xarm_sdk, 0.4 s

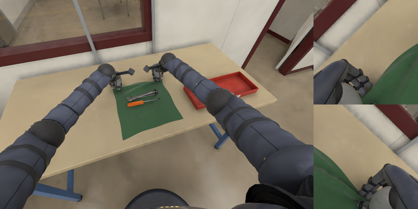R 752 -109 15, 1 1 -100, 97 25 1, 7, tips 15 31 125, 21 53 126, 4 52 126, -13 51 122, -28 53 109. L 723 108 15, 1 0 -100, -100 -2 -1, 24, tips 15 -17 124, 22 -60 126, 4 -51 126, -13 -51 122, -28 -55 110. Base. Camera 121 -12 585, 61 -10 -79, -16 -99 0
right.set_servo_cartesian([752.4, -109.4, 15.1, 179.4, -0.2, 104.7])
right.set_gripper_position(59)
right.move_thumb(15.1, 30.7, 124.7)
right.move_index(20.8, 52.5, 126.2)
right.move_middle(4.1, 52.2, 125.6)
right.move_ring(-12.5, 50.7, 122.1)
right.move_little(-28.1, 53.5, 109.3)
left.set_servo_cartesian([723.1, 107.9, 15.2, -179.4, -0.2, -88.8])
left.set_gripper_position(213)
left.move_thumb(14.7, -16.6, 124.5)
left.move_index(21.6, -59.8, 126.4)
left.move_middle(3.7, -51.5, 125.5)
left.move_ring(-12.7, -50.7, 122.1)
left.move_little(-27.7, -55.1, 109.7)
base.move(0.0, 0.0, 0.0)

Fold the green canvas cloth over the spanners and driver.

right.set_servo_cartesian([751.9, -111.0, 5.9, 179.9, 0.1, 104.6])
right.set_gripper_position(0)
right.move_thumb(15.7, 46.1, 120.8)
right.move_index(20.5, 41.7, 122.5)
right.move_middle(3.9, 46.0, 123.6)
right.move_ring(-12.5, 48.3, 122.0)
right.move_little(-27.5, 50.0, 109.3)
left.set_servo_cartesian([721.7, 108.7, 5.4, -180.2, 0.1, -88.9])
left.set_gripper_position(137)
left.move_thumb(15.5, -16.9, 124.4)
left.move_index(20.8, -48.2, 125.5)
left.move_middle(3.7, -46.2, 125.5)
left.move_ring(-12.6, -48.3, 121.9)
left.move_little(-27.7, -49.6, 109.2)
base.move(-0.3, 0.0, 0.0)
